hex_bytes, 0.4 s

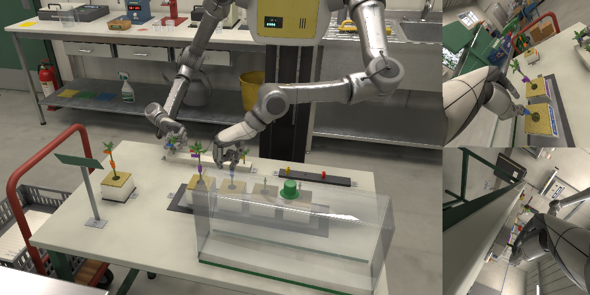R -197 724 1142, -9 14 -99, 99 -5 -10, 0, tips 19 44 122, 19 58 123, 7 47 75, -11 43 66. L -1 615 876, -10 99 -6, 98 10 16, 7, tips 16 -34 134, 17 -67 136, 7 -48 78, -11 -44 71. Base. Camera 776, -1 54 84, 100 3 0

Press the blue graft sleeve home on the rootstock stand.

47F86679980380B803FFF80E8207F18097D77F88008027DD8008117E88188188A3800800800EE380080080080080080080280F80B8008008007FE803803
